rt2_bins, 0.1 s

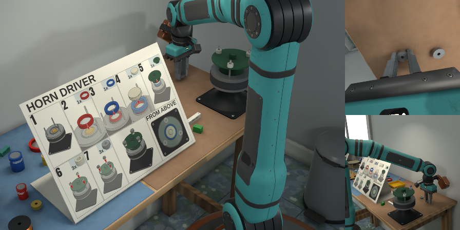R 571 -147 20, 0 0 -100, -16 99 0, 23. Base. Camera -501 712 818, 65 -50 -58, -61 -79 0

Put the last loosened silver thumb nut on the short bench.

0 128 128 128 128 128 128 227 128 128 128
